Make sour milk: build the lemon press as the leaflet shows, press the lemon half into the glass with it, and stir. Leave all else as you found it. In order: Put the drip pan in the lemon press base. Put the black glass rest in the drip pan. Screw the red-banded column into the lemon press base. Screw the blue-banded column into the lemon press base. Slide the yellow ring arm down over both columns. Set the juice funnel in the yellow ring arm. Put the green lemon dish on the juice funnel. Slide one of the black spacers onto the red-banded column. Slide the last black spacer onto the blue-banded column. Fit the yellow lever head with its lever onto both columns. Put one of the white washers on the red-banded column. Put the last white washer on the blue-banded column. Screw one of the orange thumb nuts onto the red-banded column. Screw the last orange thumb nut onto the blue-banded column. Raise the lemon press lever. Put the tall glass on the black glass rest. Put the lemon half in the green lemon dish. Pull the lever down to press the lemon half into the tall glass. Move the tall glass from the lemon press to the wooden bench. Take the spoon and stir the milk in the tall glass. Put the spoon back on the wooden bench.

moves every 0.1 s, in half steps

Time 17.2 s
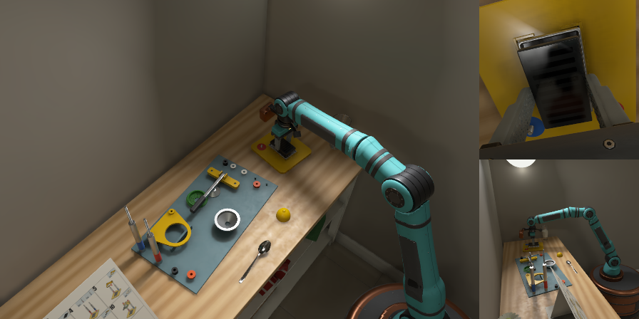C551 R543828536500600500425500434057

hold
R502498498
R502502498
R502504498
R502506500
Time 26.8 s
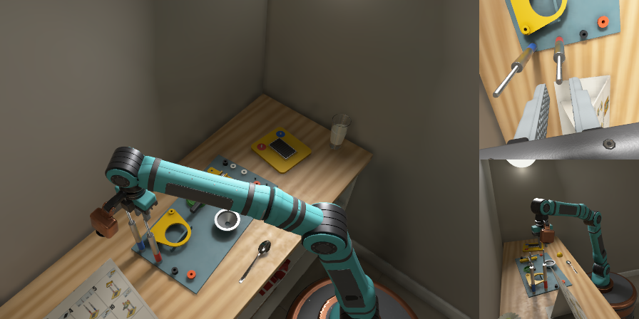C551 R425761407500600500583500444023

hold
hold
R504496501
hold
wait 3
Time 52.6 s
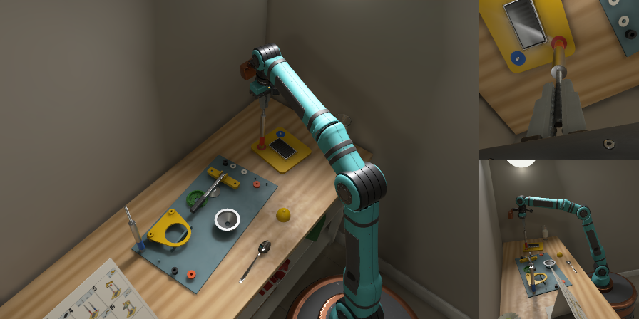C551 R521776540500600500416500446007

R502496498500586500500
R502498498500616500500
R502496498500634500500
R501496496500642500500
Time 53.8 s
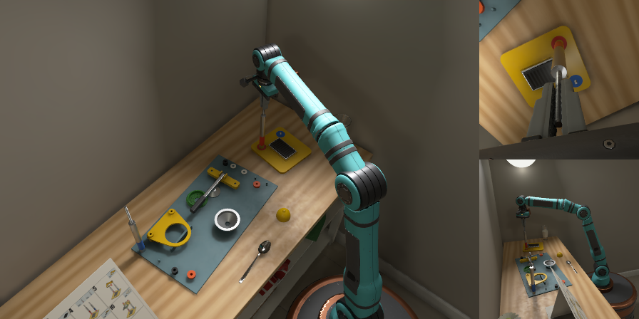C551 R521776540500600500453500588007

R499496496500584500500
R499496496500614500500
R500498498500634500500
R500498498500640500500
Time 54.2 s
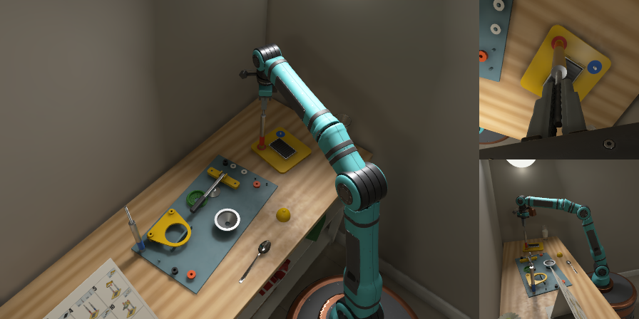C551 R521776539500600500515500599007

R500498498500642500500
R500498498500630500500
R500498498500588500500
R500496498500544500500
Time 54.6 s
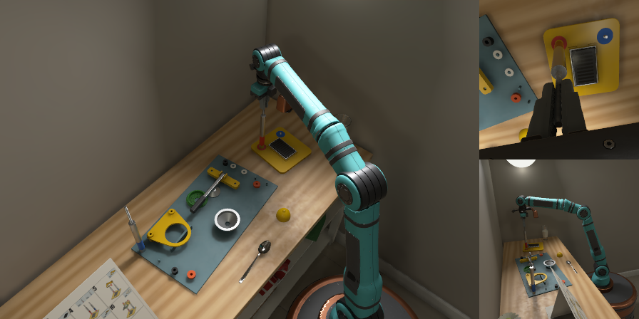C551 R521777539500600500573500568007

hold
hold
hold
R500496498500500500511
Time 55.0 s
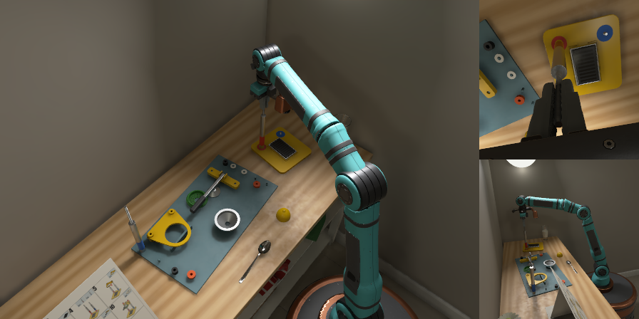C551 R521777539500600500575500566007

hold
hold
R502498498
R502498498500498500500
R502498498500466500500
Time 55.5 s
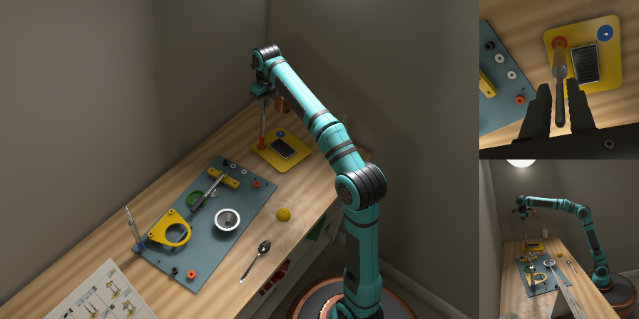C551 R521776539500600500575500566018

R502498498500422500500
R502498498500382500500
R502496498500362500500
R502496498500356500500
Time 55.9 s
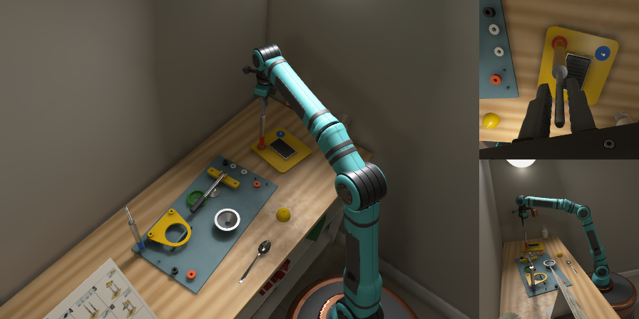C551 R521776539500600500530500595018

R502496498500356500500
R502498498502356500500
R500498498502356500500
R500496498502356500500
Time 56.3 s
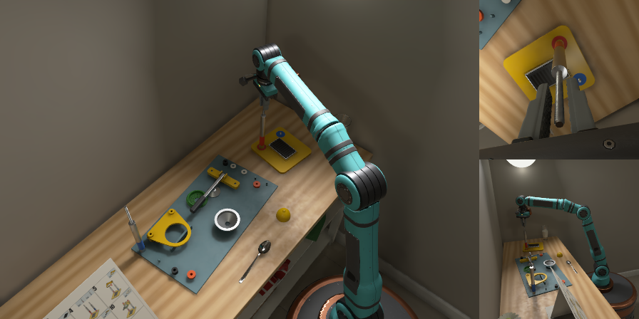C551 R521776539500600500449500586018

R500496498500356500500
R502496498500356500500
R502498498500356500500
R502498498500356500500
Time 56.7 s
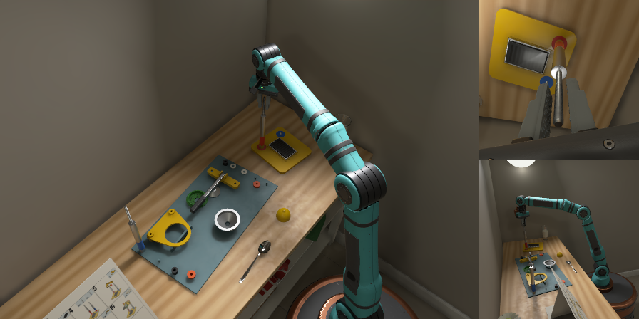C551 R521776539500600500402501520018

R502498498500356500500
R502498498500356502500
R502496498500356502500
R502496498500356502500
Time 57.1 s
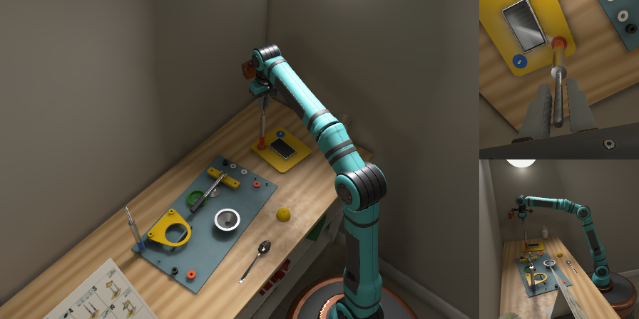C551 R521776539500600500420500441018

R502496498500356500500
R500498500500356500500
R500498498500356500500
R500498498500356500500
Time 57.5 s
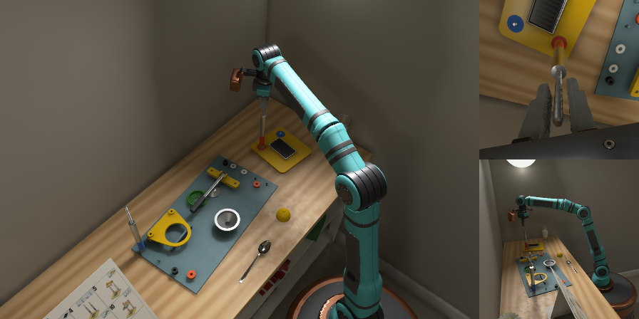C551 R521776539500600500490500400018

R502498498500356500500
R502498498500356500500
R502498500500358500500
R502498500500390500500
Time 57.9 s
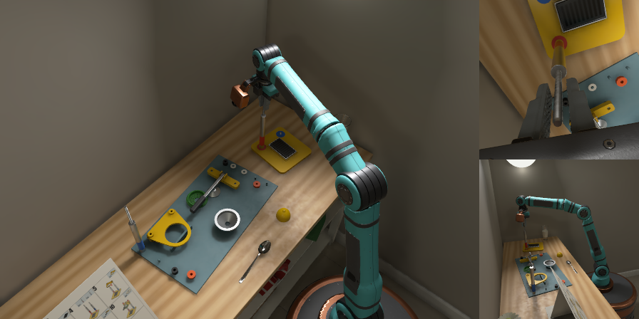C551 R521776539500600500567500426018

R502496498500434500500
hold
hold
R500498498
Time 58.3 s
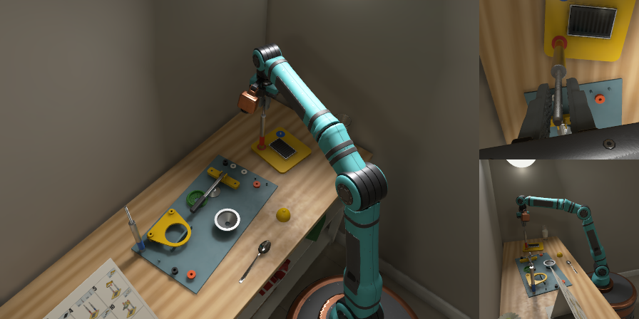C551 R521776539500600500586501448018

hold
hold
R502498498500500500482
hold
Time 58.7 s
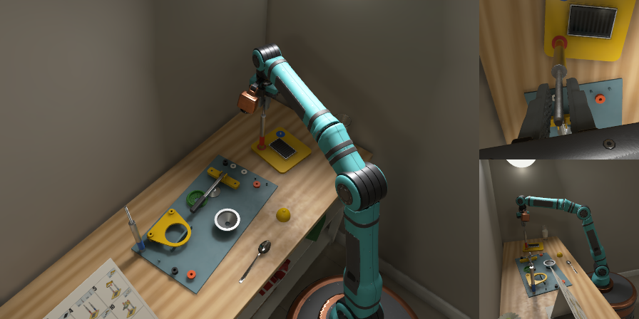C551 R521776539500600500586500448010

hold
hold
R502498498500502500500
R502498498500534500500
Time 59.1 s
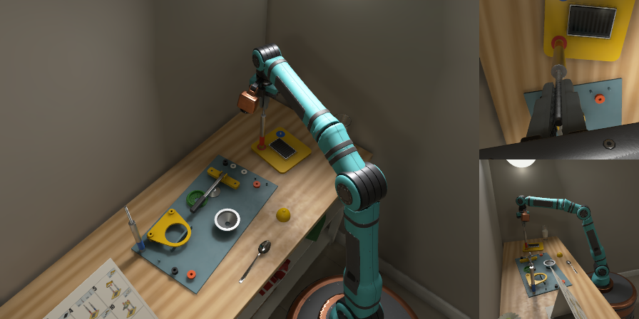C551 R521776539500600500585500448007

R502498498500580500500
R502498498500618500500
R502498498500636500500
R502498498500620500500
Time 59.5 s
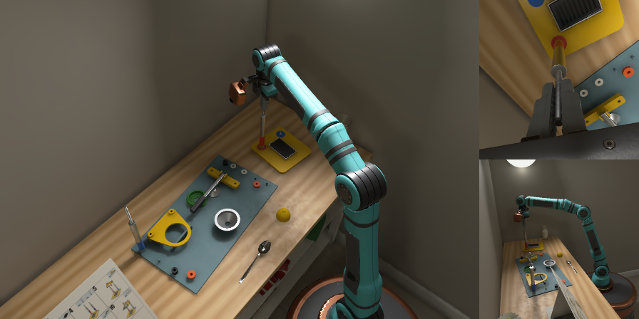C551 R521776539500600500537500407007

R502498498500592500500
R502498498500566500500
R502498498500552500500
R502498498500548500500
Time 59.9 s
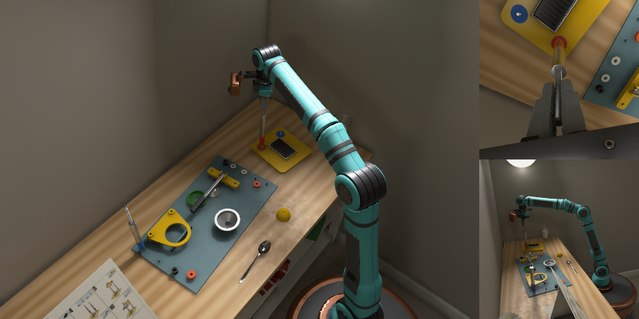C551 R521776539500600500497500400007

R502498498500548500500
R502498498500566500500
R502498498500596500500
R502498498500604500500
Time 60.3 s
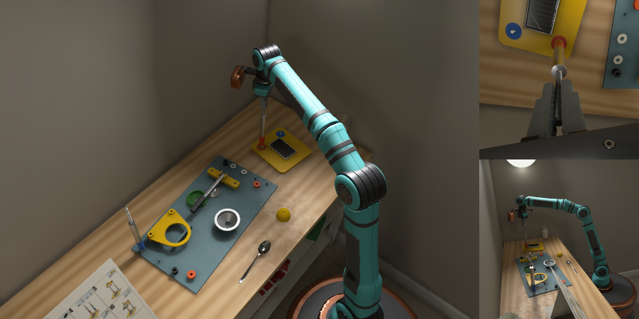C551 R521776540500600500456500410007

R502498498500590500500
R502498498500566500500
R502498498500552500500
R502498498500548500500
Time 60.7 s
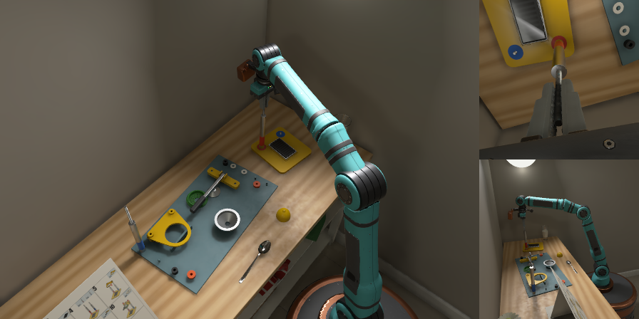C551 R521776540500600500425500434007

R502498498500548500500
R502498498500548500500
R502498498500546500500
R502498498500546500500
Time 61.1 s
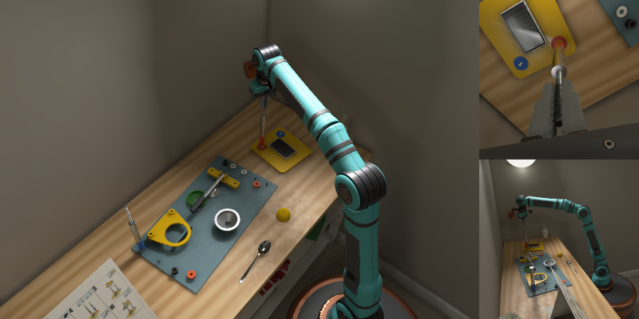C551 R521776539500600500410500457007

R502498498500496500500
R502498498500482500500
hold
hold
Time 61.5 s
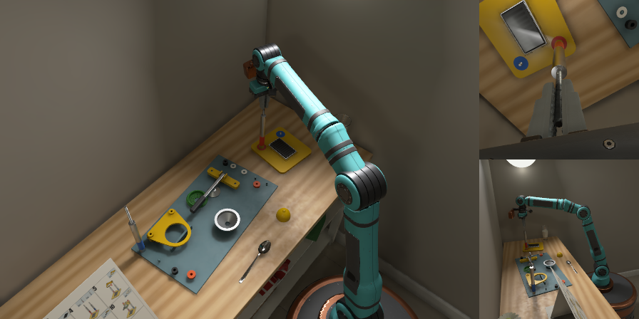C551 R521776539500600500411500454007

hold
R500498498500498500529
hold
hold
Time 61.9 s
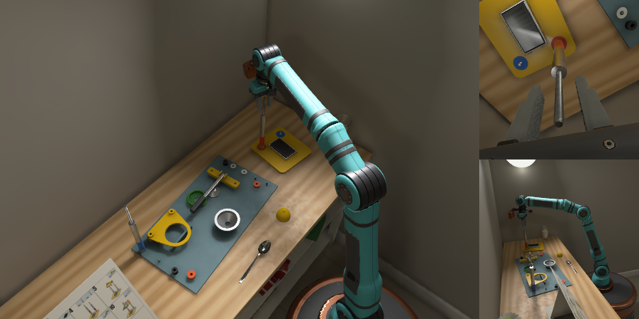C551 R521776539500600500412500453036

hold
R502496498500502500500
R502496498500516500500
R502498498502534500500
R502498498502562502500
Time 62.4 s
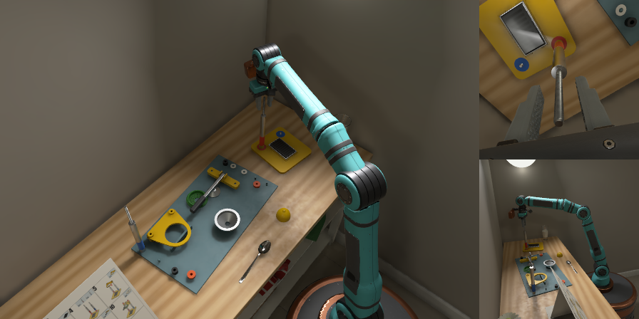C551 R521776539500600500408500460036

R502498498500584500500
R501506496480594499500
R499520496454592502500
R497532494433586512500
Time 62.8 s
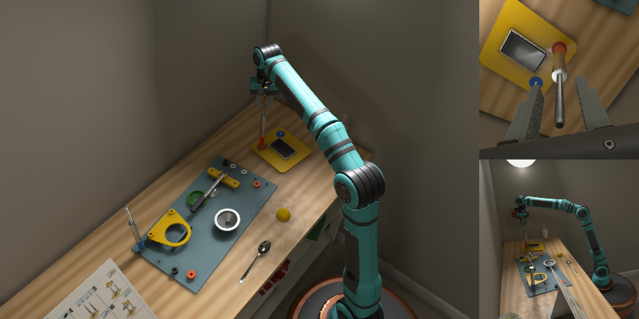C551 R521777539498600491400499508036

R497538494422582520500
R499540492429564524500
R499544492439544525500
R499552494461522519500
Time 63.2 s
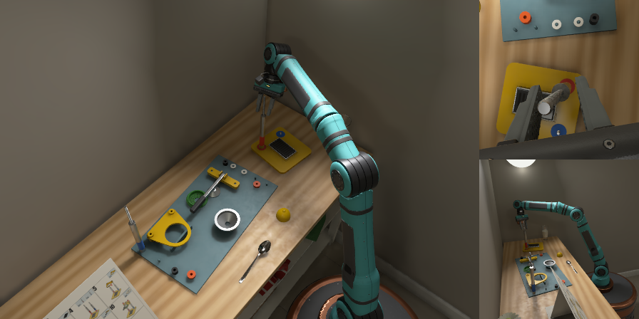C551 R520785538476587457412499547036

R499554496
R499542496
R500524498
hold
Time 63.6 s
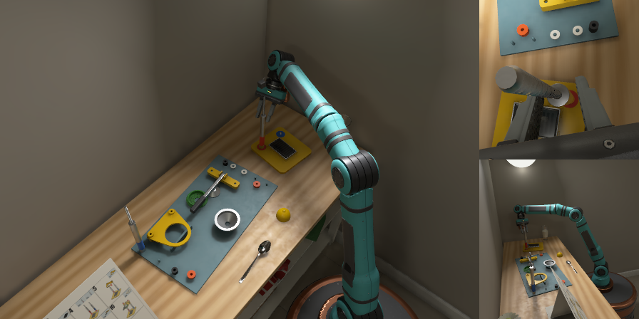C551 R520792538471582451414500551036

hold
hold
hold
R502498498500500500473
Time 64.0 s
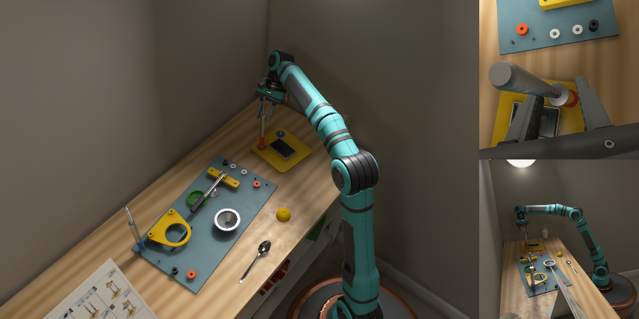C551 R520793538471582451414500551034

hold
hold
hold
R500498498500508500500
R498498498500524500500
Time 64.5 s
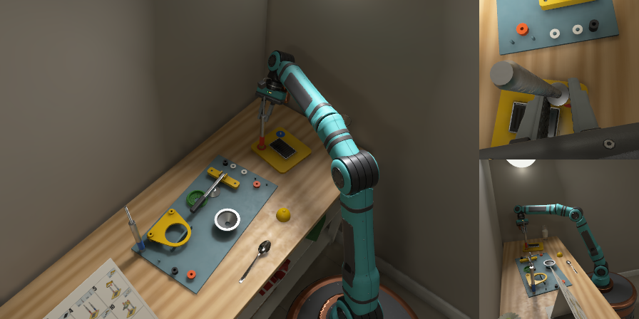C551 R520793538470582451414500551021

R498498498500542500500
R498498500500552500500
R498498500500558500500
R498498500500558500500
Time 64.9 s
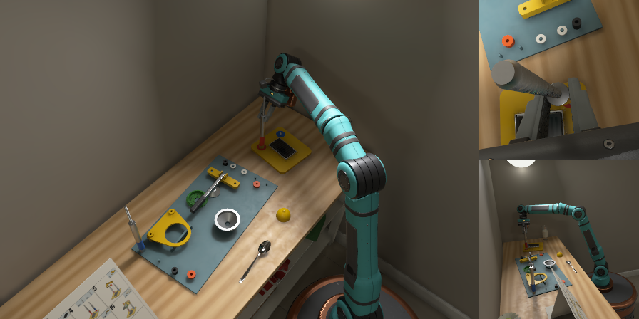C551 R520793538459582460430500572021

R498498500500558500500
R498498502500560500500
R500496502500556500500
R500496500500544500500
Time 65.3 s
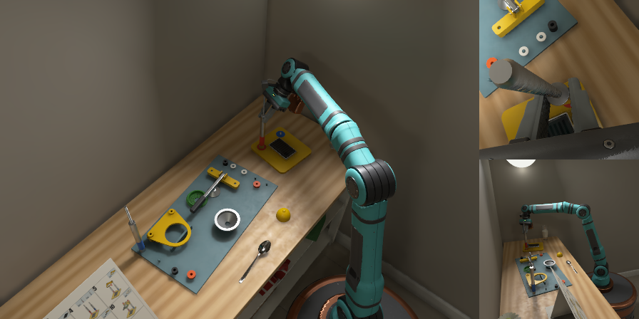C551 R519793539448582475457500590022

R500496500500532500500
R500498498500490500500
hold
hold
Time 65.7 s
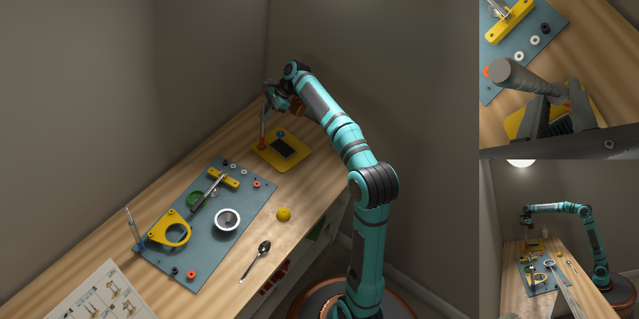C551 R519793539447582477461500592021

hold
hold
R500498498500498500515
hold
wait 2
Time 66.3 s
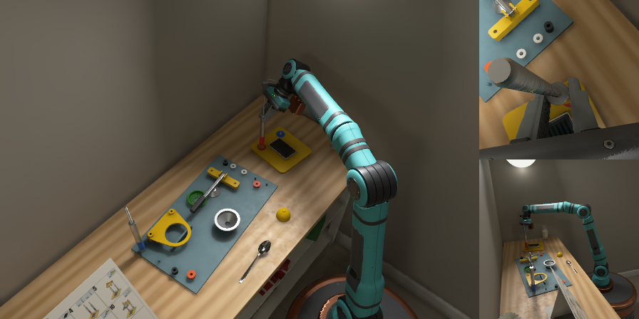C551 R519793539448582476458500591021

hold
hold
R506488499
R519468505
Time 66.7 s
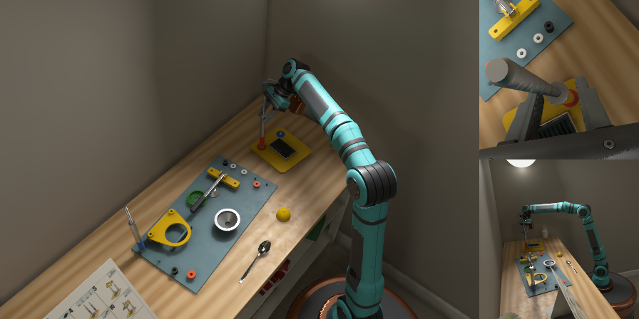C551 R520792539448582476458500591036

R533446513502500500487
R546426518
R551406515502498502500
R552382507501496504500
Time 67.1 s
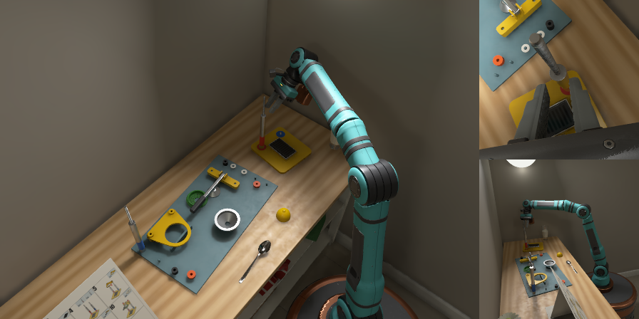C551 R527780542448582476458499591023

R540366487510484508500
R515364459527462514500
R483374428542440517500
R450390401552426519500
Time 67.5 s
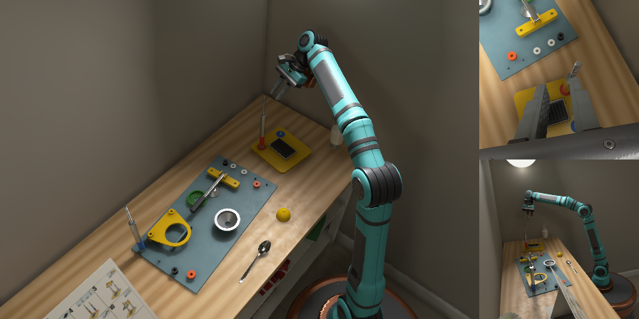C551 R529759535447582477439483577023

R428408387554424521500
R412426379554424521500
R403440377552424519500
R397450376551426515500
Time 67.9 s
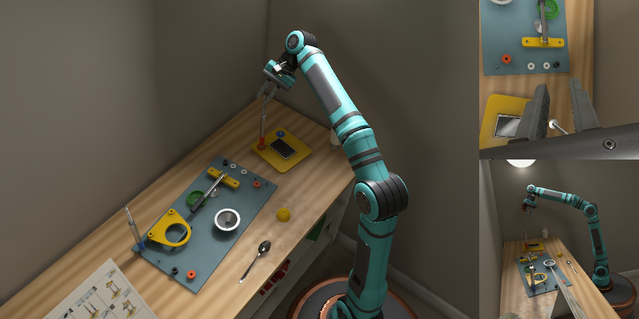C551 R515746516448583479417456534023

R393458376549428514500
R389464377549430512500
R388470379546430510500
R386474380546430506500
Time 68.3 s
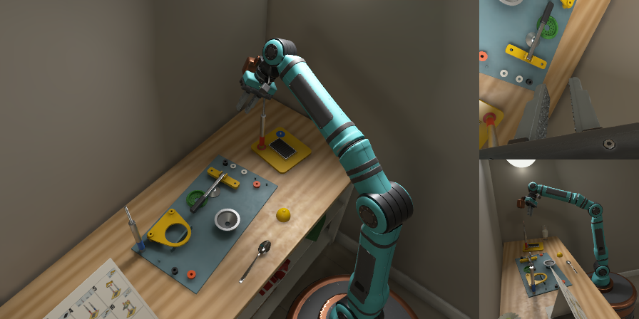C551 R496741496451585482416448485023

R386478380543430505500
R384482380543430503500
R382486382541430501500
R382490382540430499500
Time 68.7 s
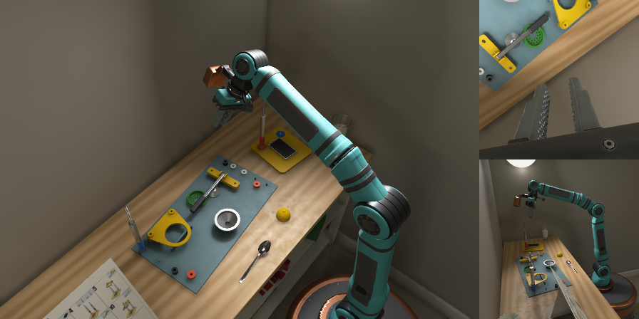C551 R477738476457589485432457441023

R381494385538430497500
R379496387536428496500
R379500387535426494500
R379504389533424492500
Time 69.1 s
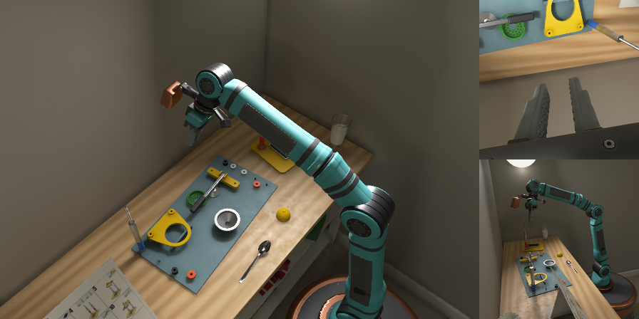C551 R457738457466593488463475411023

R379508389533422490500
R380512391531420489500
R380518393528418487500
R380524395526416483500
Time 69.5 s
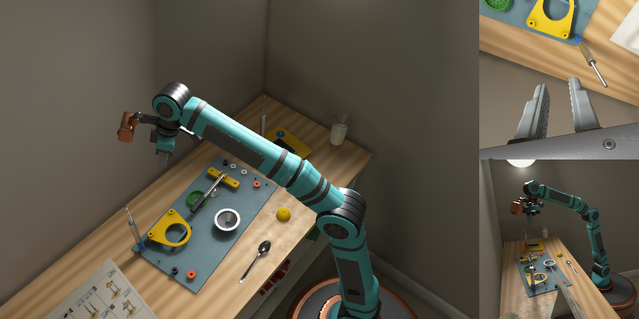C551 R436740439477597493507494400023

R383532397523414482500
R386544402521410480500
R397558410519410480500
R412572424515410481500
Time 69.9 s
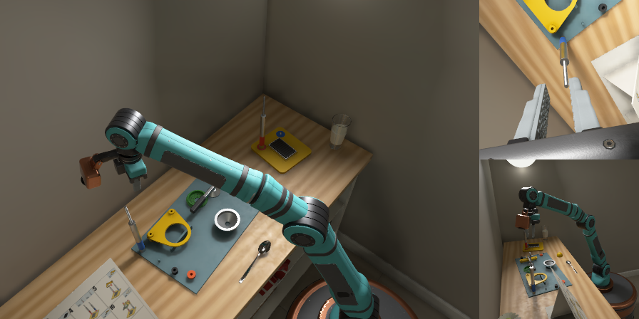C551 R417749423491600497556503417023

R435578442511420484500
R459574464508434486500
R483558483505456491500
R497532492501476496500
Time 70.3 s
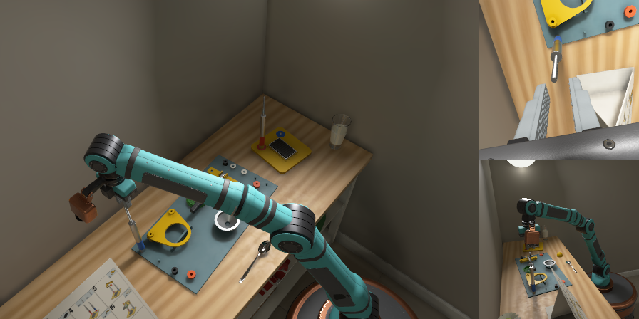C551 R410761417500600501582501442023

R502512498
hold
hold
hold
hold
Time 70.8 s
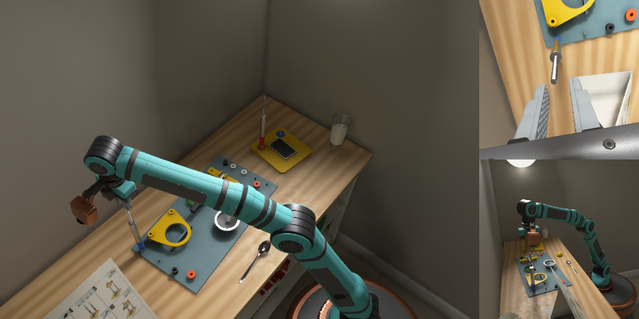C551 R410762417500600500583500444023

hold
hold
R506496499
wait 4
R499520504
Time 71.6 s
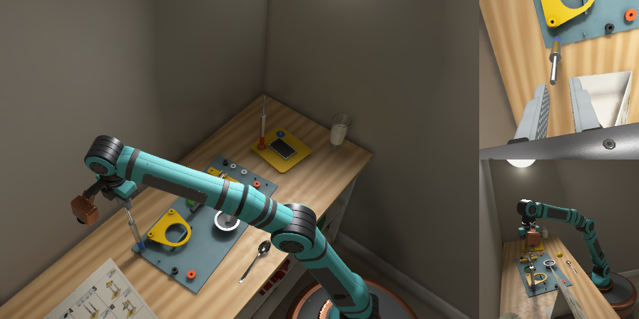C551 R410762417500600500583500444023

R493544509
R493568509
R497574507
R502566502
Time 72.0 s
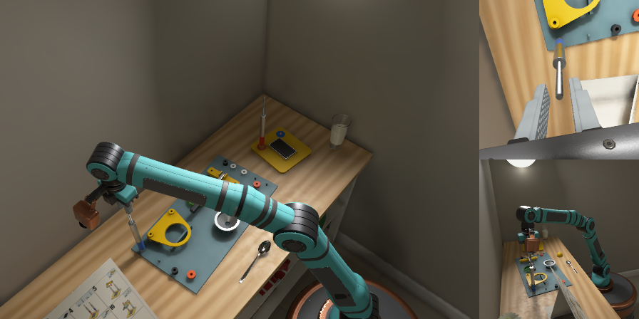C551 R409771418500600500583500444023

R504552499
R504530499
hold
hold
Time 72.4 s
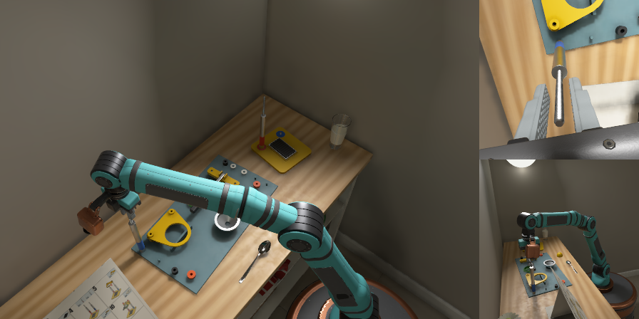C551 R409778418500600500583500444023

hold
R502498500500500500477
hold
hold
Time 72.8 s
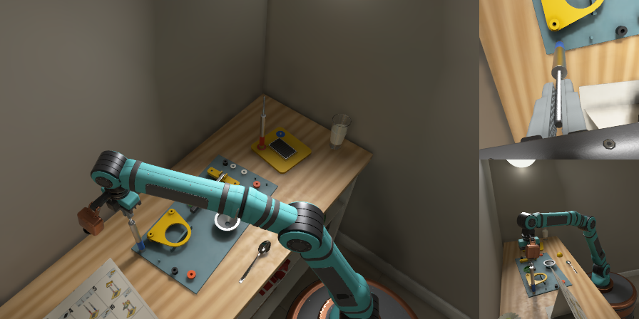C551 R409778418500600500583500444007

hold
hold
hold
R502474498
R506452499
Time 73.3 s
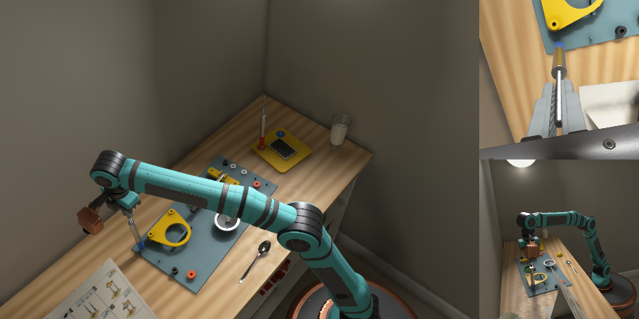C551 R409777418500600500583500444007

R517426505500500500500
R538418518
R570414539500502498500
R599418558
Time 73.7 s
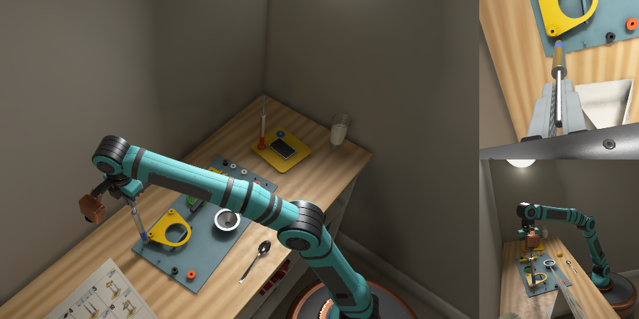C551 R415765422501600500583499444007

R624426574501500496500
R634436580501500496500
R635444588501500494500
R636452592501500494500
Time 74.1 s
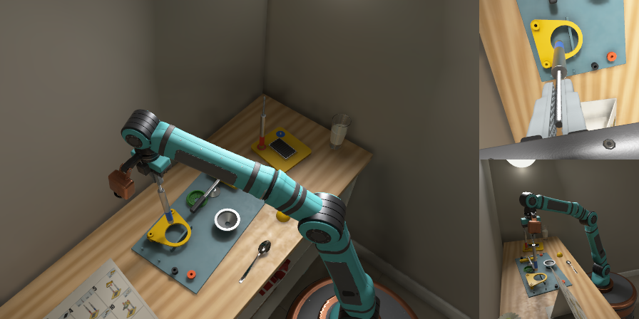C551 R437754436504600500583497444007

R636458596
R637464598501500496500
R635466602501500496500
R634472605501500496500
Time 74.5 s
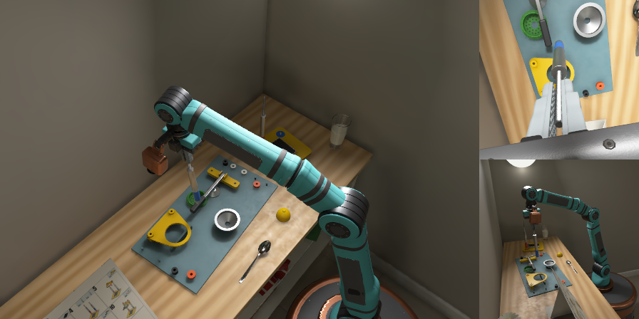C551 R459749453506600500583495444007

R630476607501500496500
R629480610
R627484614
R626490616
